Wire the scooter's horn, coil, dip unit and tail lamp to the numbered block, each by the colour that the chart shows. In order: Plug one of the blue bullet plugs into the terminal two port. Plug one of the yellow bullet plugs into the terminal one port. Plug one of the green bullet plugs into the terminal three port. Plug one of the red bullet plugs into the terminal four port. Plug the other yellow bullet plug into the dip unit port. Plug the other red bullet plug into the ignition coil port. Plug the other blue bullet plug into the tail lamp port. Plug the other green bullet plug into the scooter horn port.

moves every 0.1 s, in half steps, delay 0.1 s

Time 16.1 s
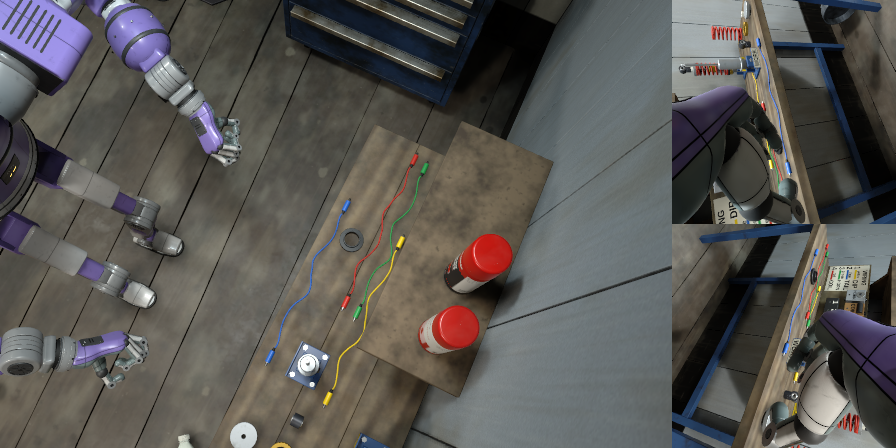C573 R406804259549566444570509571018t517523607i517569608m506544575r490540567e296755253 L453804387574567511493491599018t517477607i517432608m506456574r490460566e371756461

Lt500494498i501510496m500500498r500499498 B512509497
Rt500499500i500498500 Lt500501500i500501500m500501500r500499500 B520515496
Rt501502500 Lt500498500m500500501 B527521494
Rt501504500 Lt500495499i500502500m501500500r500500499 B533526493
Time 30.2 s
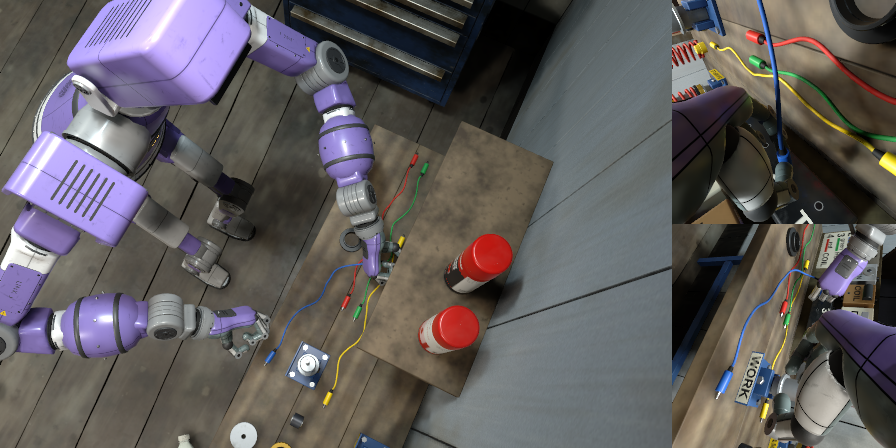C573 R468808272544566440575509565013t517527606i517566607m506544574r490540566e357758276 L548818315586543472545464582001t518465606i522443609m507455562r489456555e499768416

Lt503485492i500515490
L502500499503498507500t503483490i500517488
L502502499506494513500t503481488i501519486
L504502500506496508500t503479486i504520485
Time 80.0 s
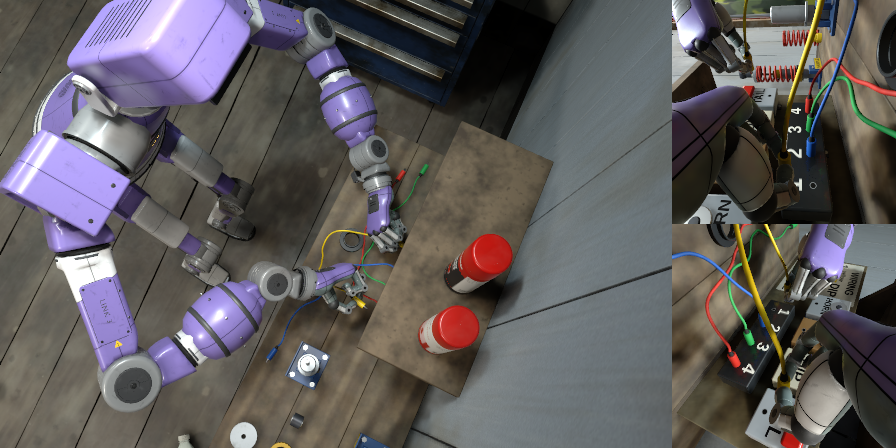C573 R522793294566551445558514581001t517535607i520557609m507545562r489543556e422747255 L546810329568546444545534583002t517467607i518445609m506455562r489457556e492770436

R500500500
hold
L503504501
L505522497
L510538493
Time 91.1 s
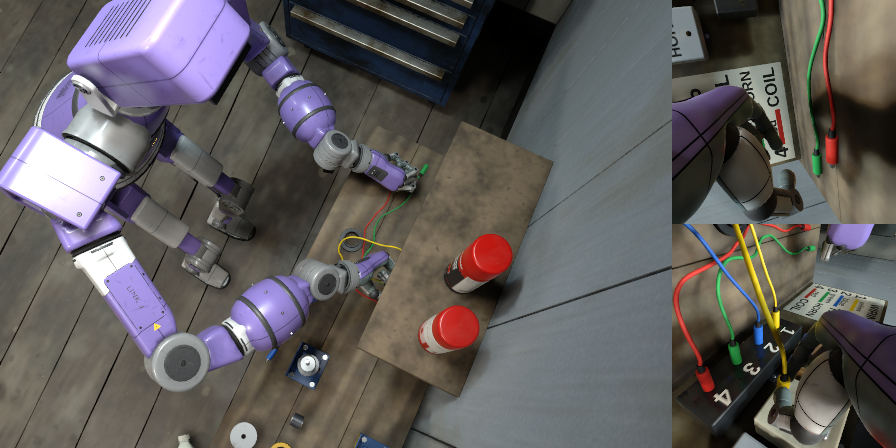C573 R542799303573552456536525590002t518534607i519556608m507545562r489543556e442743262 L554819381569551551441500581013t517473607i517433608m506457574r490460566e465784438

hold
R505502497
R508502494
R510502493
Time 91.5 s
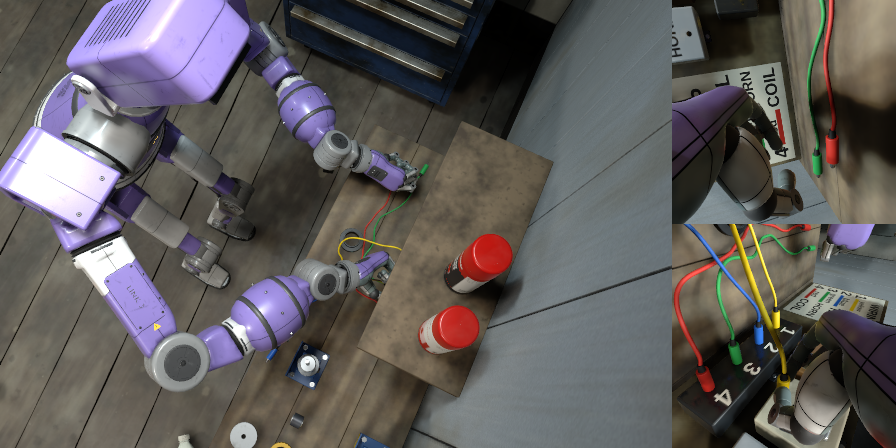C573 R542799303573552456536525590001t518534607i519556608m507545562r489543556e442743262 L554819381569551551441500581013t517473607i517433608m506457574r490460566e465784438

R510502493
R510500493
R512500492
R512500492510500493500
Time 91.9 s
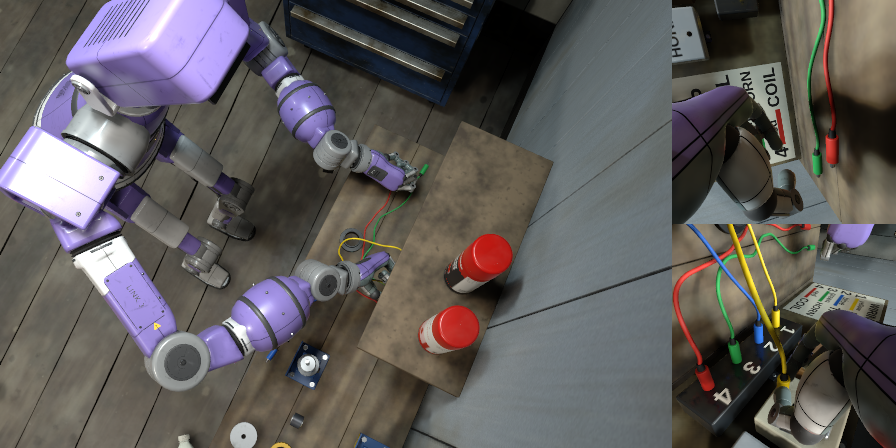C573 R542799302573552456536525590001t519534607i519556608m507545562r489543556e442743262 L554819381569551551441500581013t517473607i517433608m506457574r490460566e465784438

R511500491523500487500
R511502491529500487500
R511500491525500488500
R510500493505500497500
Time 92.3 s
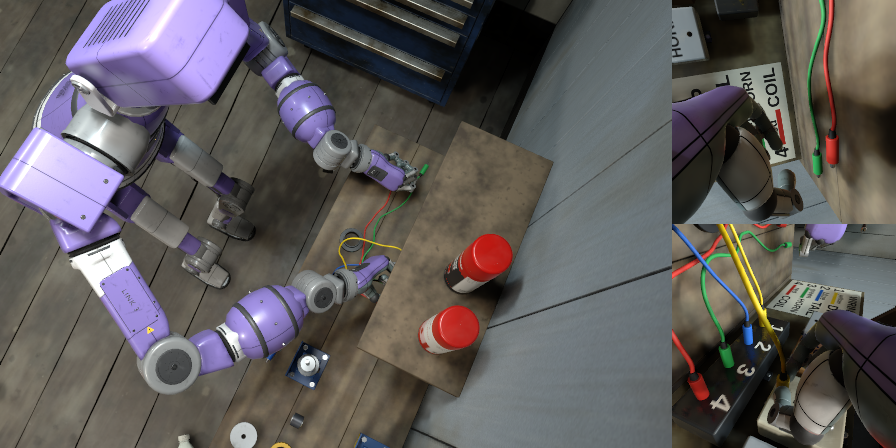C573 R543799302578553466537505593001t519534607i519556608m507545562r489543556e436748261 L554819381569551551441500581013t517473607i517433608m506457574r490460566e465784438

R509502496484500508500
R510502498472500511500
R510500498469500514500
R510500498469500514500
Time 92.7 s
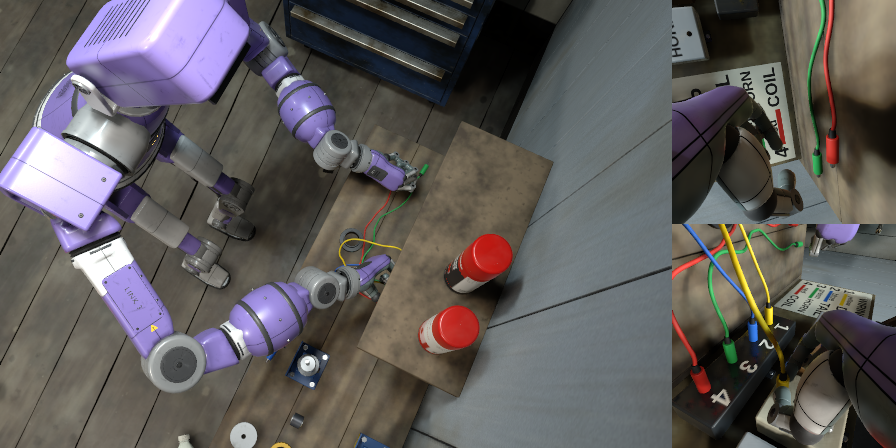C573 R543799302574552457536523590001t519534607i519556608m507545562r489543556e442743262 L554819381569551551441500581013t517473607i517433608m506457574r490460566e465784438

R510500498471500513500
R512500497471502513500e544466519
R511500495473502513500
R510500493495500503500
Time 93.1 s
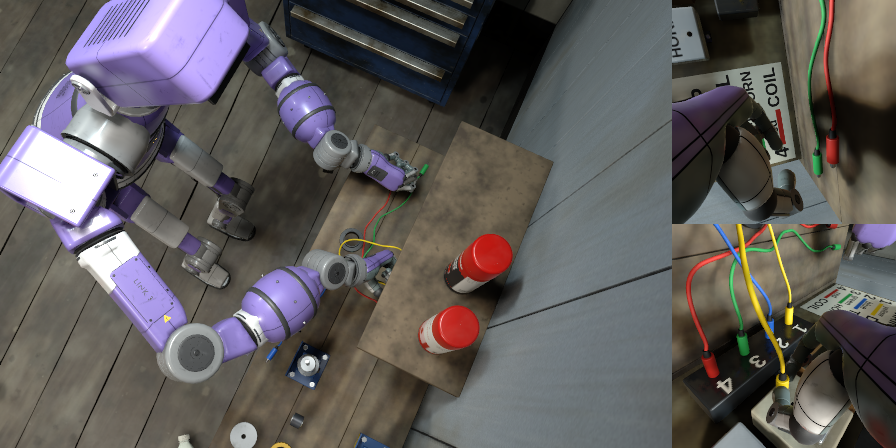C573 R543799302569548446533545583002t520534607i519556608m507545562r489543556e450737265 L554818381569551551441500581013t517473607i517433608m506457574r490460566e465784437

R510498493516500492500
R511498491527500487500
R511498491526500486500
R512500492516500491500t501524484
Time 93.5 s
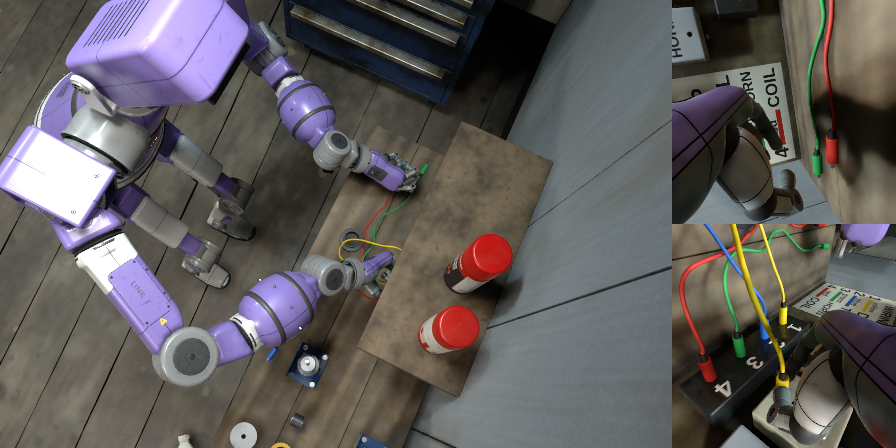C573 R543799302573551454536528589001t519534607i519556608m507545562r489543556e444741263 L554818381569551551441500581013t517473607i517433608m506457574r490460566e465784437

R510500493
R507500497502500499500
R502500499
R498500501
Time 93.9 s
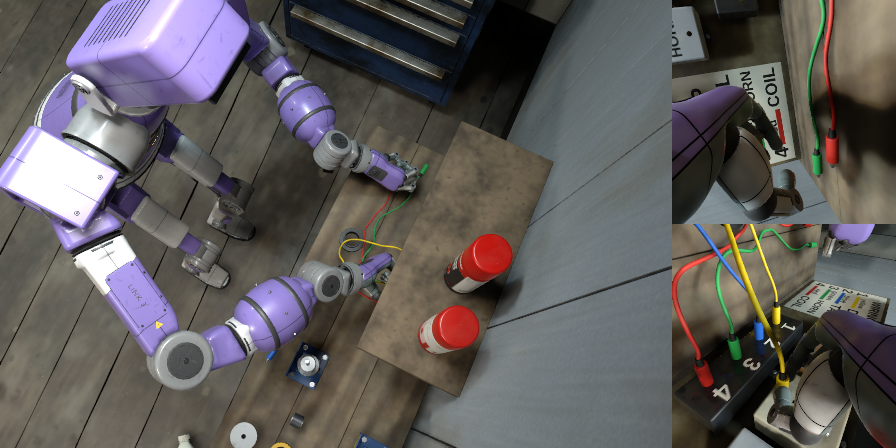C573 R543799302573552456536526590001t519534607i519556608m507545562r489543556e443742262 L554819381569551551441500581013t517473607i517433608m506457574r490460566e465784438

R496502502
Rt502522485
Rt501518489i504483488m500501499r500501499
Rt501516490i504484489
Rt501519488i504483487
Rt502522485i505480484m500499501r500500501
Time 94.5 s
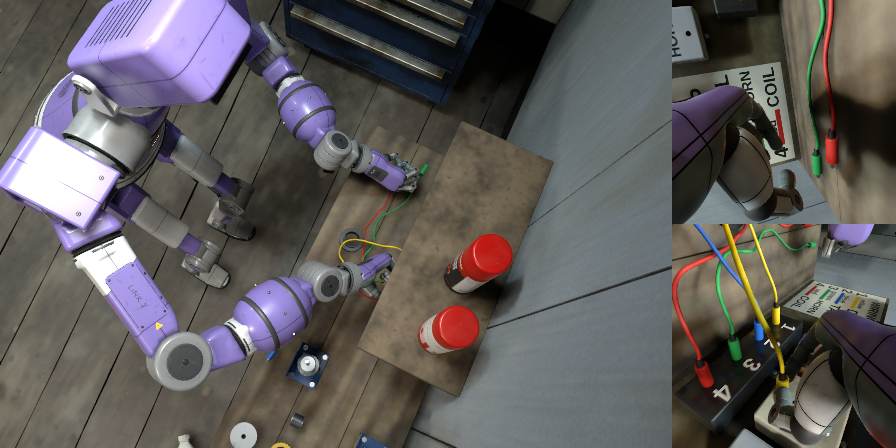C573 R543799302573551456536526590001t518535607i518556609m507545562r489544555e443742262 L554819381569551551441500581013t517473607i517433608m506457574r490460566e465784437

R498500501t502524484i505478483
Rt501519489i504483488
R500500500t500507497i501493497m500501499r500500499
Rt500499500i500501500
Rt500498500
Rt500498500i500502500
Rt500497500i500503500
R500500500t500494499i499507499m500499503r500499502
Rt500494499i499509499m500498507r501497506
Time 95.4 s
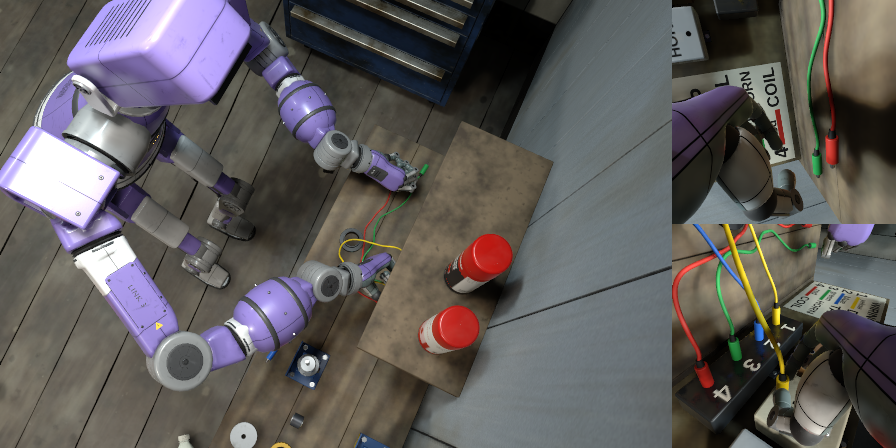C573 R543799302573552456536526590007t518531607i518560609m507546562r489544555e443742262 L554819381569551551441500581013t517473607i517433608m506457574r490460566e465784437

Rt499497499i499506499m500498508r501497507
Rm500499507r500498507
Rm500500506r500499505
Rr500500504
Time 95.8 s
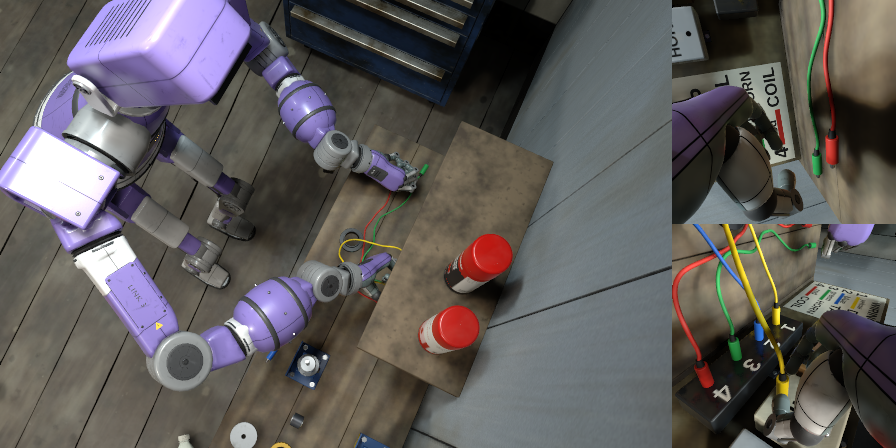C573 R543799302573552456536526590013t517527606i517567608m507543571r490540563e443742262 L554819381569551551441500581013t517473607i517433608m506457574r490460566e465784437

hold
hold
R484486508
R465472514
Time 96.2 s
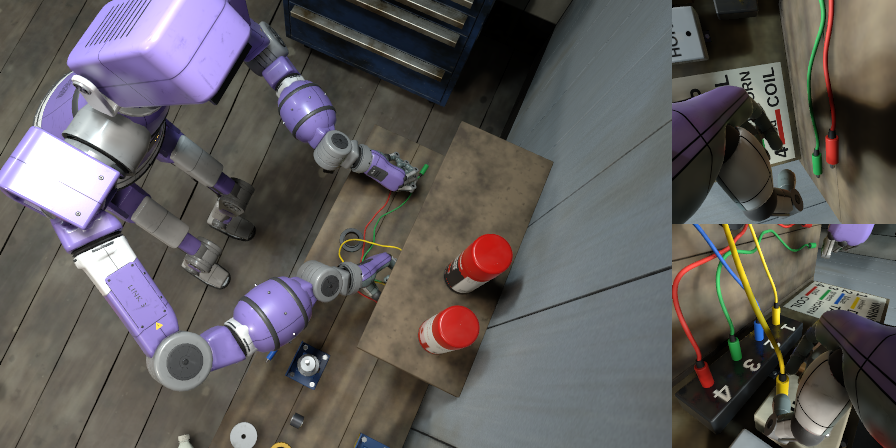C573 R542798303573552456536526590014t517527606i517567608m507544574r490540566e442742262 L554819381569551551441500581013t517473607i517433608m506457574r490460566e465784438

R448472506502504499500
R437482496503508501500
R430498482505512502500m500500501
R426510468507516501500
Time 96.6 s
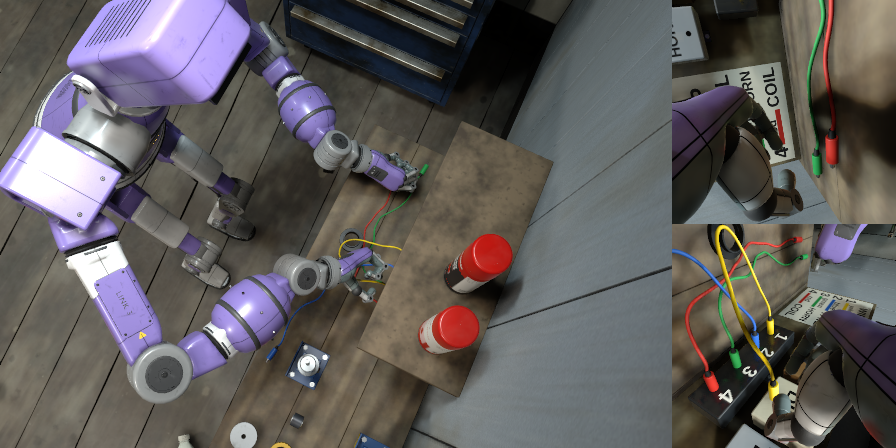C573 R529794302571553453541524588014t517527606i517567608m507544574r490540566e432742256 L554819381569551551441500581013t517473607i517433608m506457574r490460566e465784438

R423518463507518501500
R421518462509518500500
R422516464509516500500e425498482
R423516463507516501500
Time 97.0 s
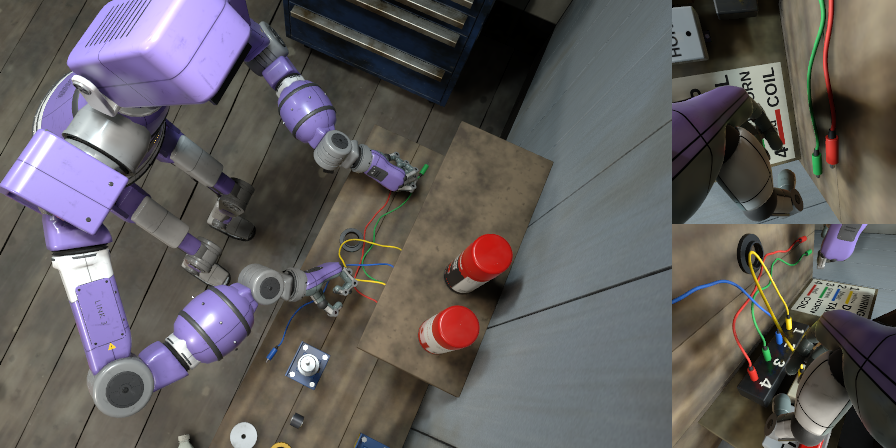C573 R511798293564557448552518583013t517527606i517567608m507544574r490540566e415744252 L554819381569551551441500581013t517473607i517433608m506457574r490460566e465784438

R424516464507516501500
R423518463508516503500
R423518463508518503500
R424516464507518501500
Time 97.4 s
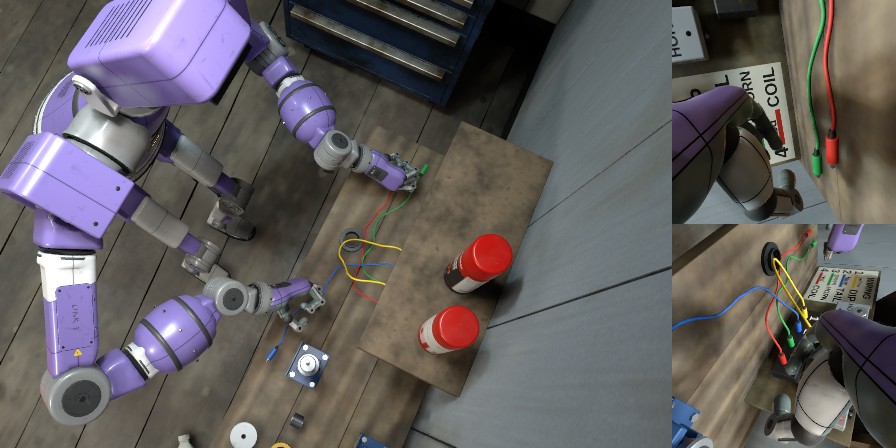C573 R494802285556561444562514577013t517527606i517567608m507544574r490540566e399741250 L554819381569551551441500581013t517473607i517433608m506457574r490460566e465784438

R424516464507516501500
R423516463507516501500
R425516462507516501500
R429516466507516501500
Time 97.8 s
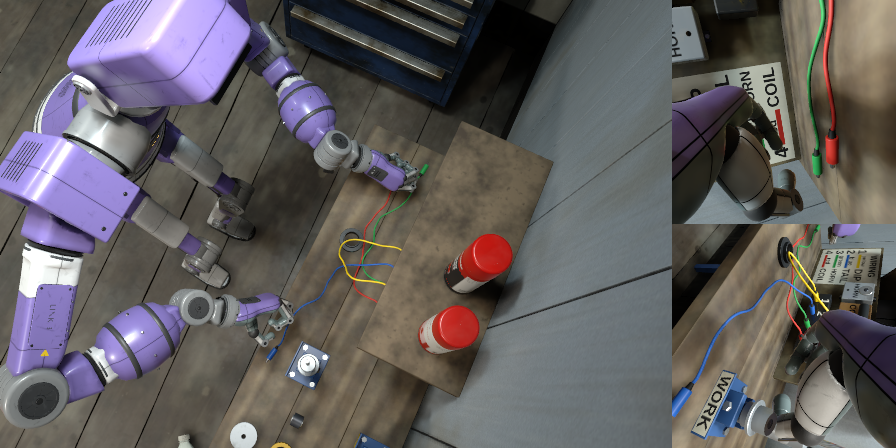C573 R477805277549564441571511570013t517527606i517567608m507544574r490540566e384734250 L554819381569551551441500581013t517473607i517433608m506457574r490460566e465784438

R443512471507512501500
R460508479504508500500
R479506488
R494502496
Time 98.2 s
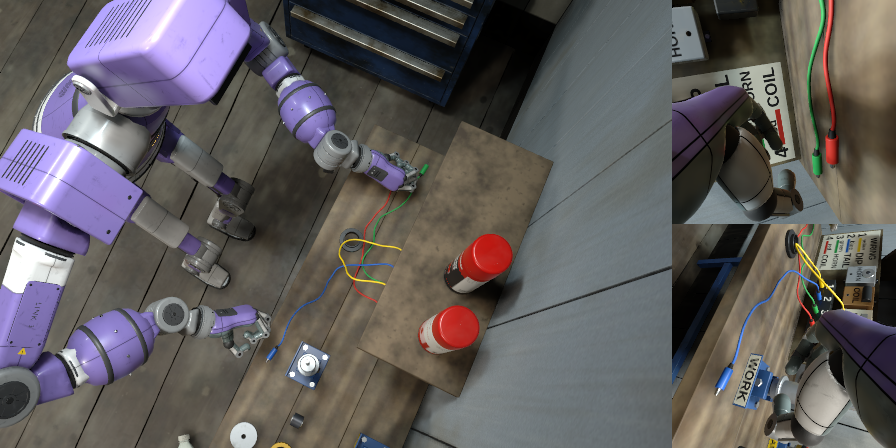C573 R467807272545567440575508565013t517527606i517567608m507544574r490540566e378729250 L554819381569551551441500581013t517473607i517433608m506457574r490460566e465784438

R500500500501502502500
hold
hold
L497512499500492500500
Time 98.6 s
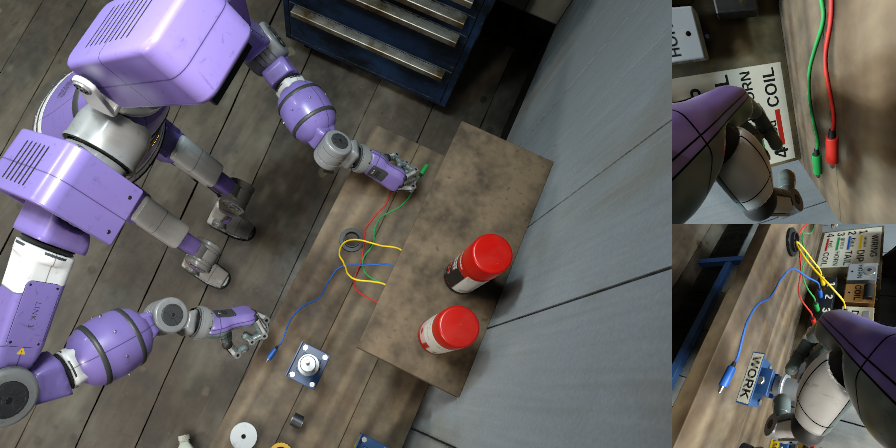C573 R467808272544567440576509565013t517527606i517567608m507544574r490540566e378729250 L554819381569551551441500581013t517473607i517433608m506457574r490460566e465785438

L495526498500486500500
L493532499500482500500
L493534499500482500500
L495534498500486500500
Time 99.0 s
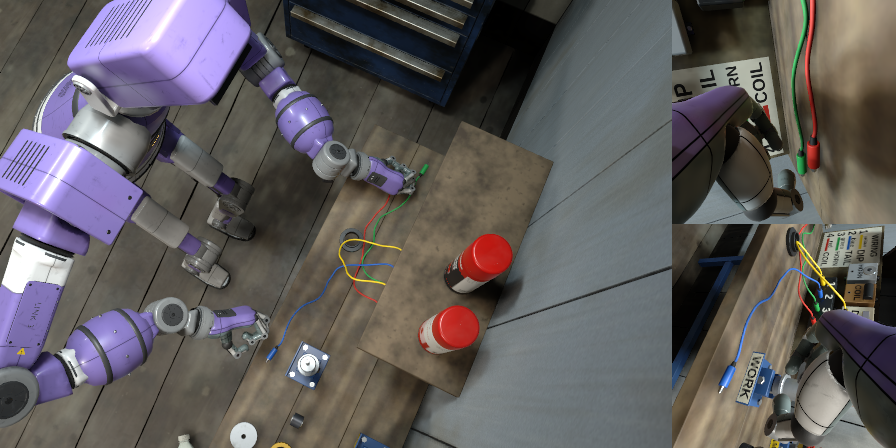C573 R467808272544567440576509565013t517527606i517567608m507544574r490540566e378729250 L552825381562552559431500573013t517473607i517433608m506457574r490460566e462788430

L497530499500490500500
L498526501
L499524498
L499516498
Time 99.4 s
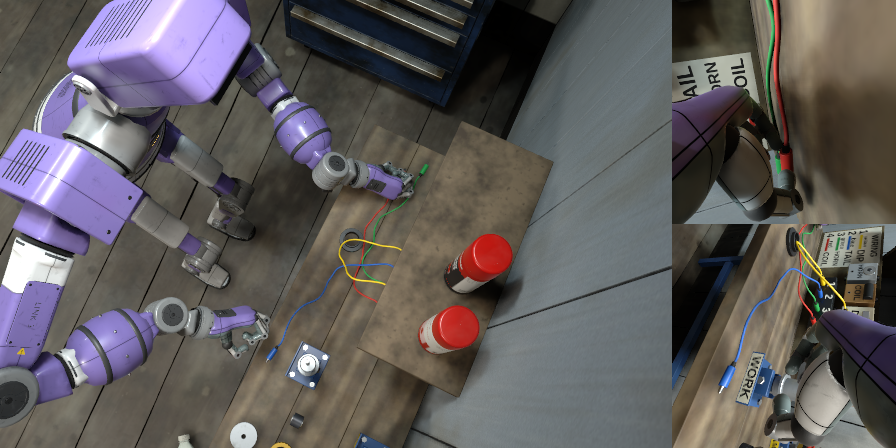C573 R467807272544567440576509565013t517527606i517567608m507544574r490540566e378729250 L552831381560551562428500570013t516473607i517433608m506457574r490460566e461789426

Lt501500500
hold
Lt502497500i501503500
Lt502495500i501505500
hold
Li500506500
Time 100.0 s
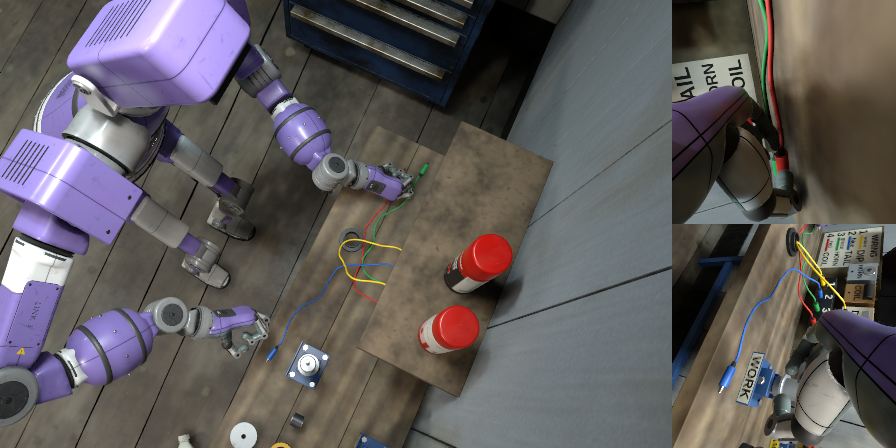C573 R467808272544567440576509565013t517527606i517567608m507544574r490540566e378729250 L552831380560551561428500570010t516470607i517435608m506457574r490460566e462789426

Li501506500
Lt501498500
Lt501498500i501506499
Lt501497500i501506499
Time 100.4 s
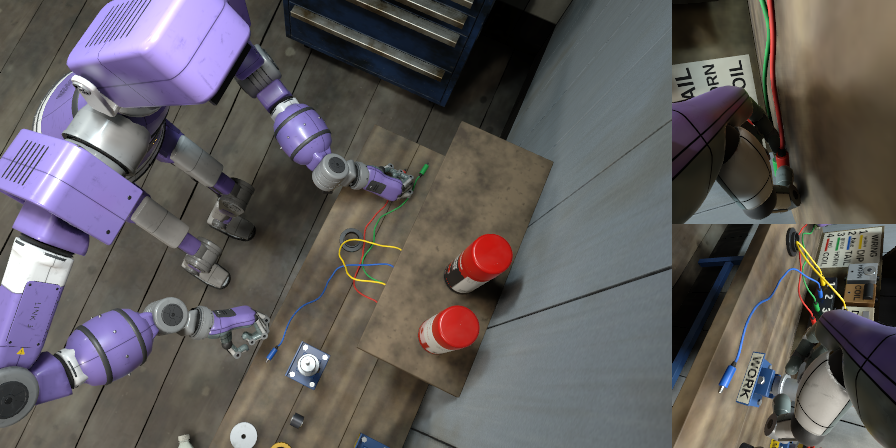C573 R467808272544567440576509565013t517527606i517567608m507544574r490540566e378729250 L552831380560551561428500570006t517468607i518438609m506457574r490460566e462789426

Lt501497500i501507499
Lt501497500
Lt501499500i501506499
L498508505t501494496i502509495m500500499r500500499
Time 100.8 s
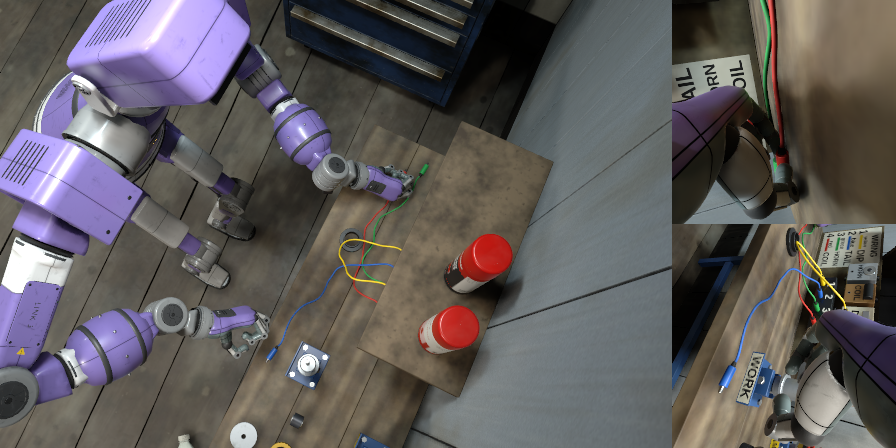C573 R467808272544567440576509565013t517527606i517567608m507544574r490540566e378729250 L552831380560551561428501570002t517466607i518441609m506457574r490460566e462789426

Lt503485491i504516489m500500497r500500497
Lt503479486i505521484m500500497
Lm500500497r500500497
Lt503478486i505522485m500500497r500500497
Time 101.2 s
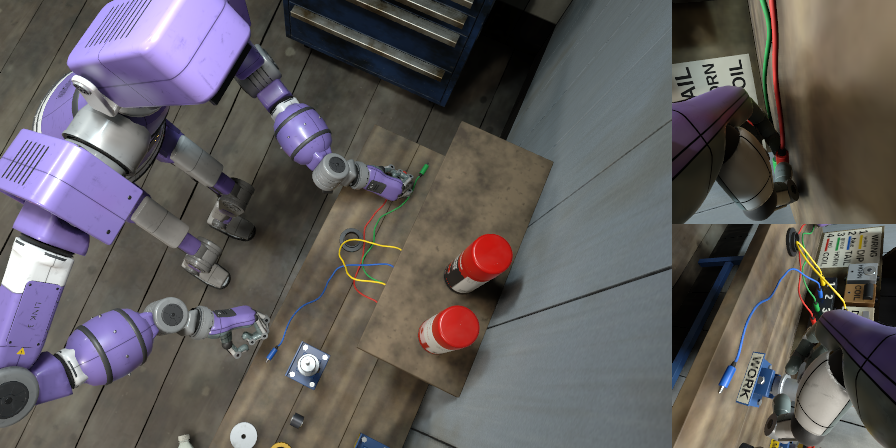C573 R467808272544567440576509565013t517527606i517567608m507544574r490540566e378729250 L552831380560551561428500570000t517465606i518442608m506457571r490460563e462789426

Lm500500497
Lm500500497r500500497
hold
Lt504478485m500500497r500499497
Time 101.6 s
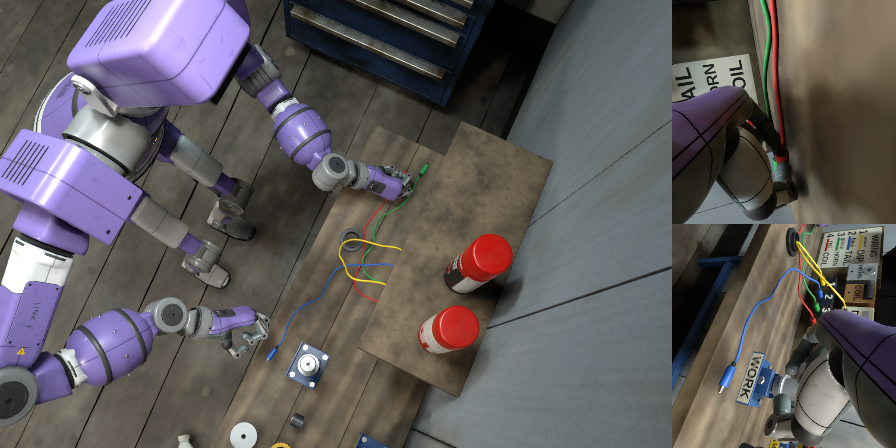C573 R467807272544567440576509565013t517527606i517567608m507544574r490540566e378729250 L552831380560551561428500570000t517465607i518442608m506457567r490460559e462789426

hold
R502502499t500497500i500503500 L497504503
R504506498497508497500t499495500i499505500 L496486500m500499498r500499499
R508510498496516495500 L494464492500502500500
R511516495495524494500 L495448480502508499500t503479486i505520486m500499498r500499499
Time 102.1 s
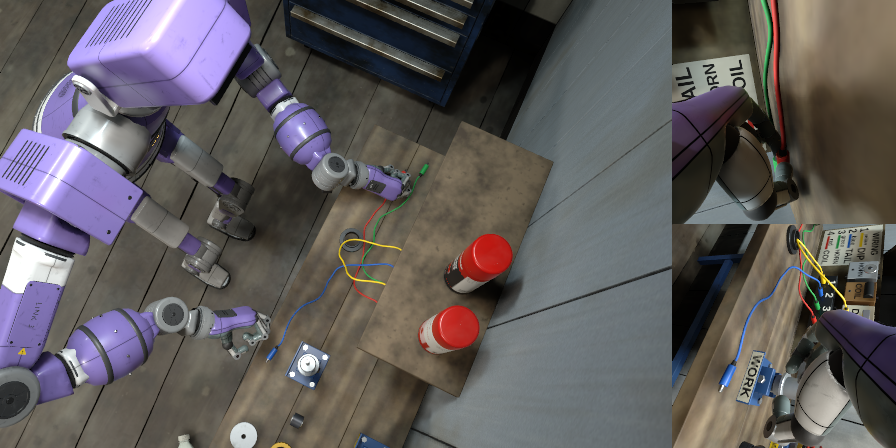C573 R468808272542566437578509562019t517523606i517571608m507544575r490540566e380732250 L551829380560552561428500570000t518465607i518443608m506456564r490458557e461789427

R516520492492530493500 L493450470504516500500t502483489i503516489m500499498r500499498e513492514
R516522492492532493500e537556509 L492460459505524502500t502488492i503512492m500499498
R516524492491532491500 L492470453507532501500t501490493i502511494r500499499
R516522492491534491500 L490472450507534501500
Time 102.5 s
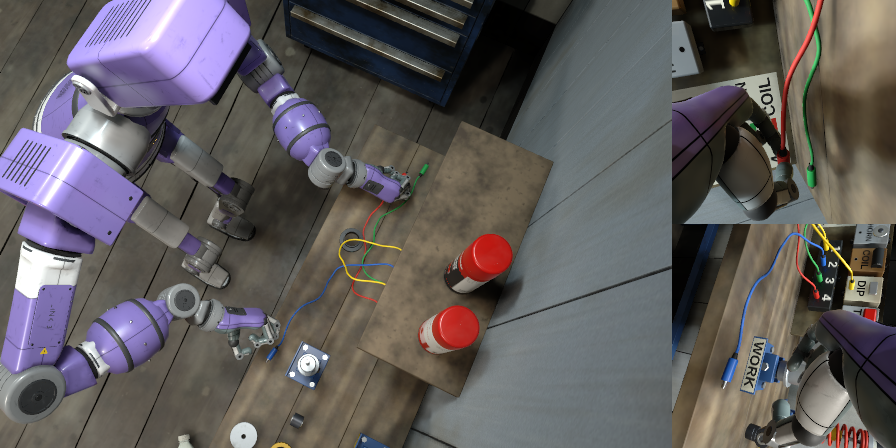C573 R471812270530560426590506542021t516522606i517572608m507544575r490540566e387744252 L550819373568550554439497579002t518465607i518443608m506455562r490457555e464787430

R516522492491534491500 L490472450507536501500i502510494m500500501
R517522494492532493500 L492472449507536501500r500500501
R515520495492528493500 L493472451507534501500t501488493i502511494
R509514496493520494500 L493474451508534503500t502485491i503513492
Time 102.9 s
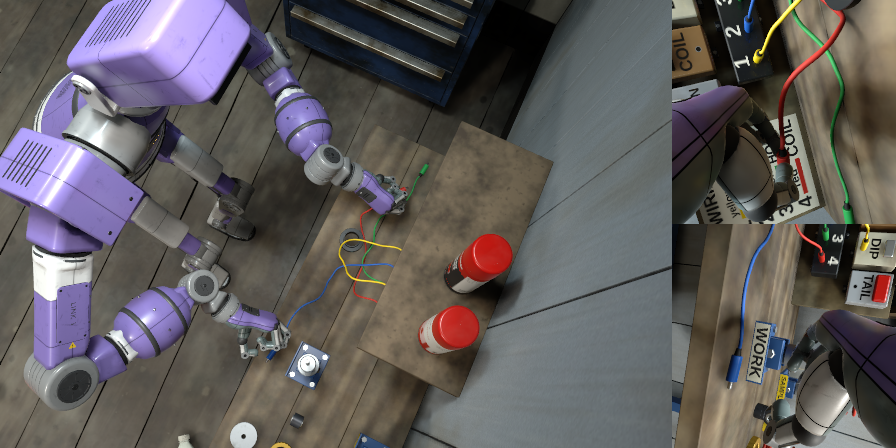C573 R474817268515554417598502519021t516522606i517572608m507544575r490540566e394757258 L548813361580548537462492592002t517466606i518443608m506455562r490456555e470784432

R505510497497514497500 L493472451508536503500t502483490i503515491
R504504498499508498500 L492470449505536502500t503481488i504517489
L493472451505534502500t503479486i504519487
L494472450507534501500t503477484i505521485
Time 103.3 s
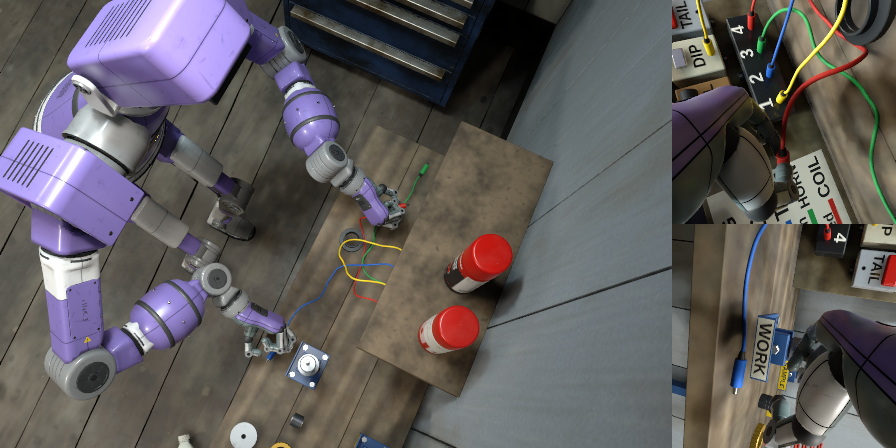C573 R475819267508552415600500510021t516522606i517572608m507544575r490540566e396760260 L547807349586547517488486598002t518466606i518443608m506455563r490456556e479780433

L495472452508534503500
L495472452508536503500
L493472451505536502500
L495472452505534502500
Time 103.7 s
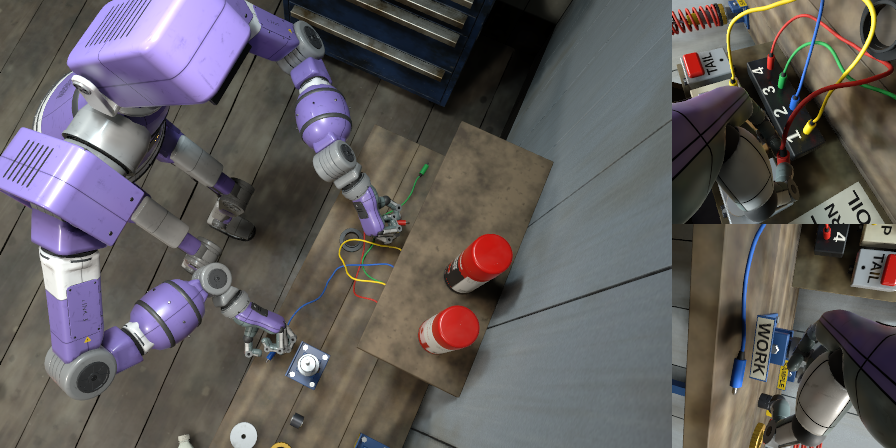C573 R475819267508552415600500510021t516522606i517572608m507544575r490540566e396760260 L546800337588548497514480597002t518465607i518443608m506455563r490456556e490773432

L495472452508534503500
L495474456508532503500
L497476460505528502500
L497482470503522503500
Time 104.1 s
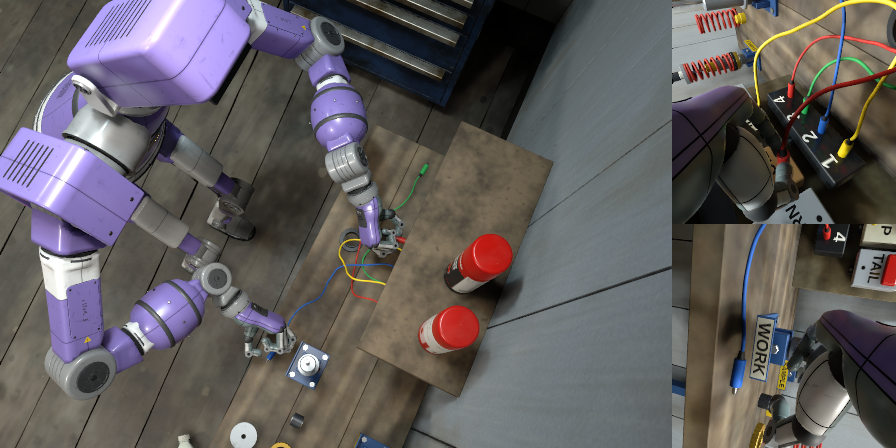C573 R475819267508552415600500510021t516522606i517572608m507544575r490540566e396760260 L544795326584549479537475589002t518465607i518443608m506455563r490456556e500765428

L499488478503516501500t503479485i505519486
L499492489t502483489i504516490m500500499r500500499
Lt501487492i502512493
Lt501489493i502510494
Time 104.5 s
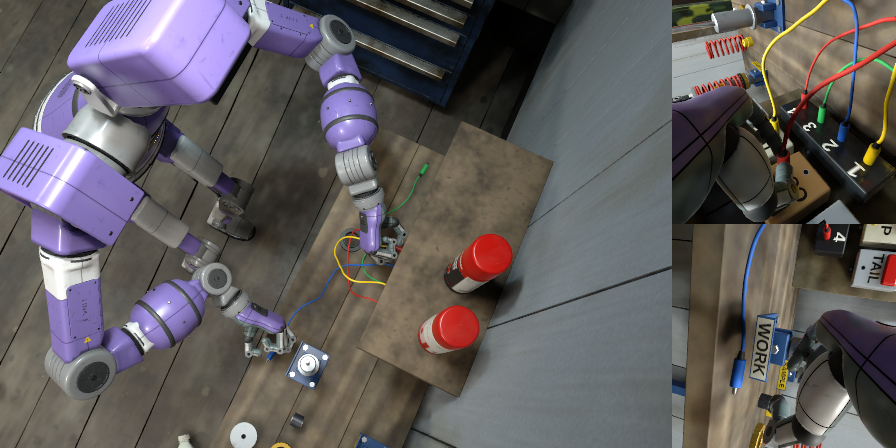C573 R475819267508552415600500510021t516522606i517572608m507544575r490540566e396760260 L544792322582550471546474585002t518465607i518443608m506455562r490456555e502762427

hold
L502504499501500502500m500500501
L507520497
L512534492501500502500
